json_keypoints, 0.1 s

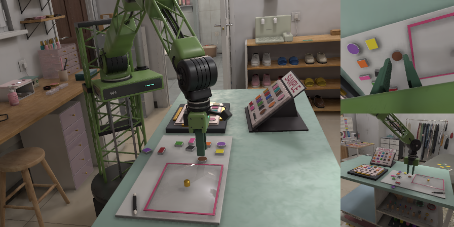R 1039 -45 38, 0 0 -100, 78 -63 0, 30. Base. Camera 1817 -479 495, -86 38 -34, 43 90 -10
{"arm": {"points": [1039.3, -45.0, 157.9, 1019.9, -29.7, 37.9, 1058.7, -60.8, 37.9]}, "base": [0.0, 0.0, 0.000]}

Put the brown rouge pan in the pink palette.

{"arm": {"points": [1039.5, -45.4, 155.4, 1020.0, -29.7, 35.5, 1058.6, -61.0, 35.4]}, "base": [0.1, 0.0, 0.000]}
